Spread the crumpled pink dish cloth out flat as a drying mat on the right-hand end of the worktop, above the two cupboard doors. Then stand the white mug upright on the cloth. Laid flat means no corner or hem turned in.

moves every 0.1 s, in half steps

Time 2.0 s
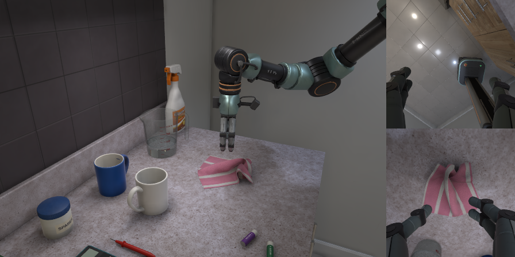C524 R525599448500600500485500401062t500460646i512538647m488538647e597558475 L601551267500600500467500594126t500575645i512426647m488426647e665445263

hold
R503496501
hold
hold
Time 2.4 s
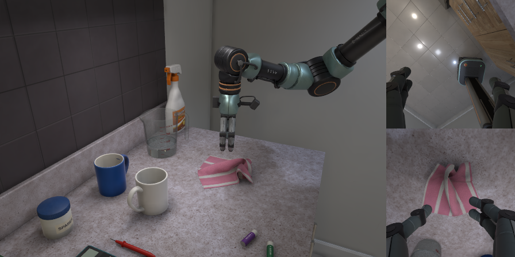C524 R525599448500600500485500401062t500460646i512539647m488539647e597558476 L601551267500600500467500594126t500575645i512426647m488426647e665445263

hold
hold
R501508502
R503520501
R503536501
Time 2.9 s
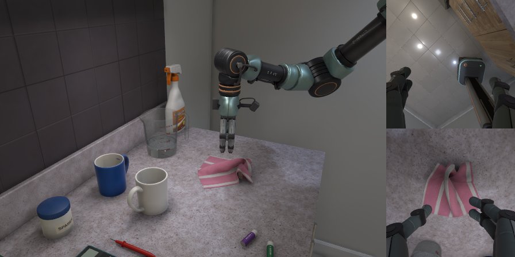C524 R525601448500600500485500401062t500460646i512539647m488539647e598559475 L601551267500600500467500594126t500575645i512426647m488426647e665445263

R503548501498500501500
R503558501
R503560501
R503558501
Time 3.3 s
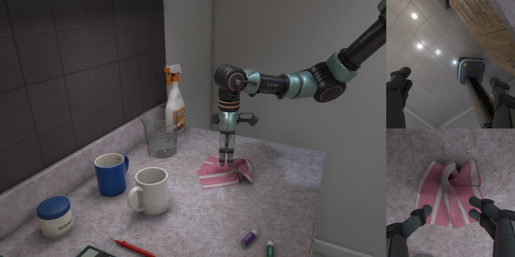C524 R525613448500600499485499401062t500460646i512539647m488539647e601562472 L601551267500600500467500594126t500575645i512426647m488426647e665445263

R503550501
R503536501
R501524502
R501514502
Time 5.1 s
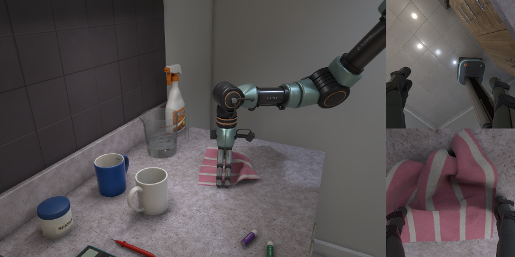C524 R523623448500600499486499401126t500419642i512578645m488579645e601565467 L601551267500600500467500594126t500575645i512426647m488426647e665445263

R490500499t500506503i500495501m500494502
R481500501t500507503i500497501m500496501
R470502498t500506503i500497501m500496501
R465502497t500505503i500499501m500497501
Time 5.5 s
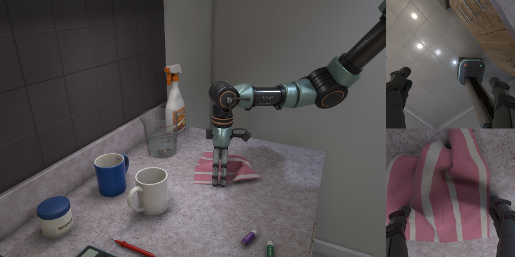C524 R519623448500600500485500401126t500423644i512574646m488573646e597564464 L601551267500600500467500594126t500575645i512426647m488426647e665445263

R469502497t500505503m500499501
R474502498
R486494500t500505502
R496484501
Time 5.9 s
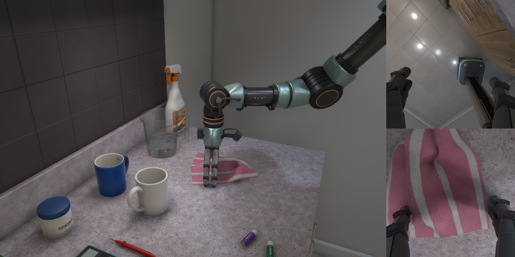C524 R514622447500600500485500401126t500426646i512573647m488573647e592563461 L601551266500600500467500594126t500575645i512426647m488426647e665445263

R501466502m500501500
R506450501t500498499i500501499
R518446502500496500500
R533452502500490500500t500497499i500501500
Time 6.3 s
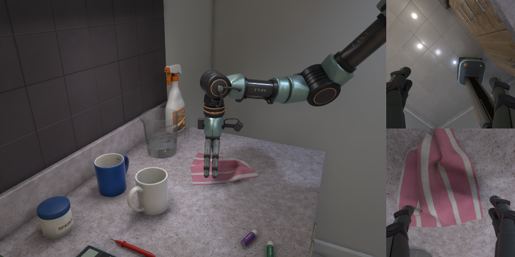C524 R515614447500600500487500401126t500427646i512574647m488574647e593562464 L601551267500600500467500594126t500575645i512426647m488426647e665445263

R548462504500486500500t500498499
R561474505500484500500
R567480506500482500500
R567482506499482498500
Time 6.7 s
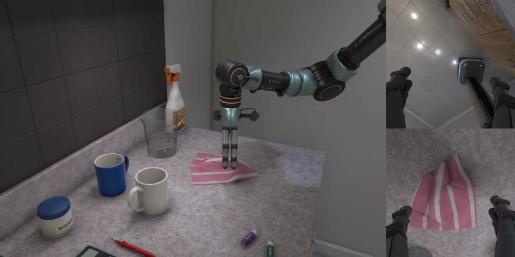C524 R527607448499600500499500400126t500425646i512574647m488574647e602561475 L601551267500600500467500594126t500575645i512426647m488426647e665445263

R549486506499486498500
R531490503500490500500
R516494502
hold
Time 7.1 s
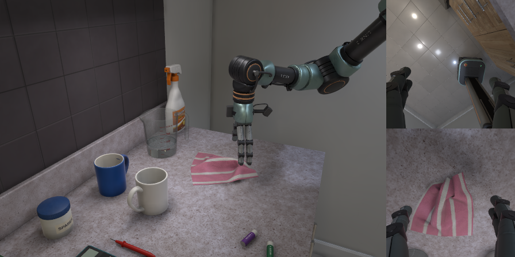C524 R534605449499600500506500400126t500425645i512574647m488574647e606558482 L601551267500600500467500594126t500575645i512426647m488426647e665445263

hold
hold
R503500501500498500500t500504500i500495500m500496500
R504502502t500512500i500488500m500488500
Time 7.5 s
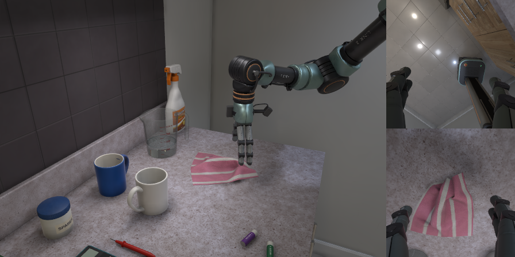C524 R534605449500600500507500400126t500426646i512573647m488572647e606558482 L601551267500600500467500594126t500575645i512426647m488426647e665445263

R504504502500496500500t500512500m500490499
R505506504500494500500t500510500i500490499m500491499
R505508504500494500500t500507499i500490499m500490499
R506510506500494500500t500506500i500489500m500489500
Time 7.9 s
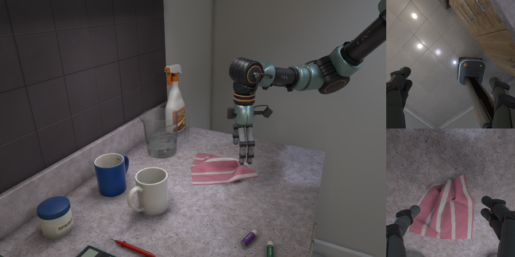C524 R535607449500600500510500401101t500440646i512558647m488558647e607558482 L601551267500600500467500594126t500575645i512426647m488426647e665445263

R508510504500492500500t500506500i500488500m500488500
R509510506499492498500t500507500i500488500m500488500
R509512506499492498500t500507500i500489500m500489500
R506516506498492501500t500508500i500495500m500495500
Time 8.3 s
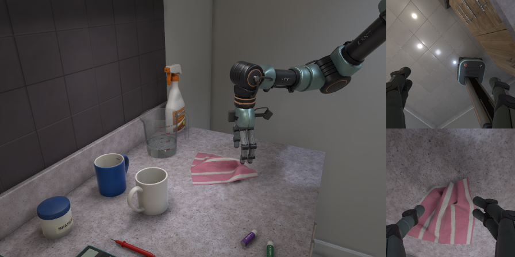C524 R536610450501600500516499401079t500448646i512544647m488544647e608558483 L601551267500600500467500594126t500575645i512426647m488426647e665445263

R504522502498494501500t500508500i500497500m500497500
R505530504500496500500t500509500m500498500
R506538501t500503500i500493500m500493500
R504540499t500499500i500499500m500499500
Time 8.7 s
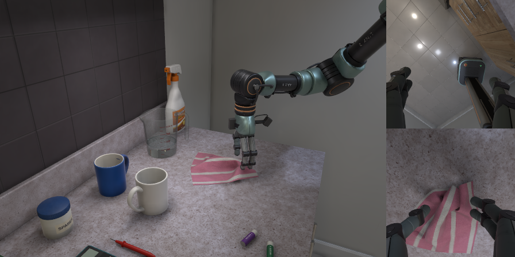C524 R537617451501600499519499402066t500457646i512540647m488540647e611560481 L601551267500600500467500594126t500575645i512426647m488426647e665445263

R503534501t500504500i500498500m500498500
R503526501t500503500i500502500m500502500
R501516502t500502500
R501506502
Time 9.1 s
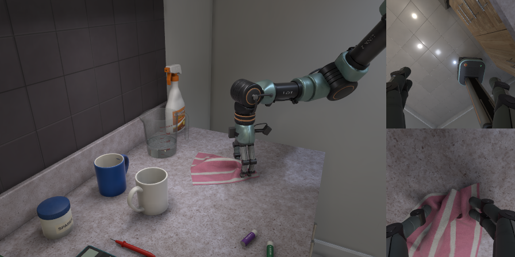C524 R537622451500600499520499402063t500459646i512538646m488539647e612562478 L601551267500600500467500594126t500575645i512426647m488426647e665445263

R501506502
Ri500502501
Ri500503501
hold
Rt500496500i500507501m500504500
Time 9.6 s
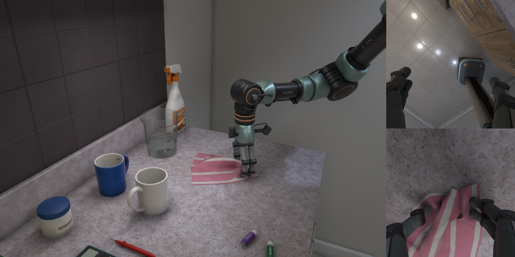C524 R537622451500600499520499402064t500458646i512539646m488540647e611563478 L601551267500600500467500594126t500575645i512426647m488426647e664445263

R500506500t500486499i500518500m500513500
Rt500475499i500529499m500520500
R500506500t500466496i500539496m500525500
R498506501503500501500t500469494i500534494m500518500
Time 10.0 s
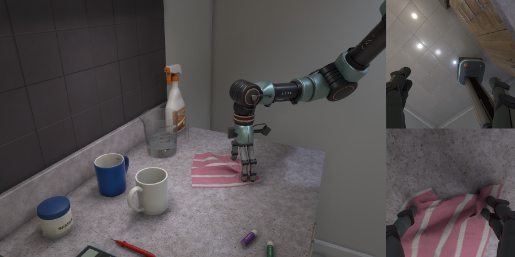C524 R536623450500600499520499402123t500428644i512573645m488564647e611563478 L601551267500600500467500594126t500575645i512426647m488426647e664445263

R498506501t500483496i500526492m500514500
R500504500t500497501i500502501m500511499
R499502498t500506504i500490505m500508499
R497502499t500507504i500486506
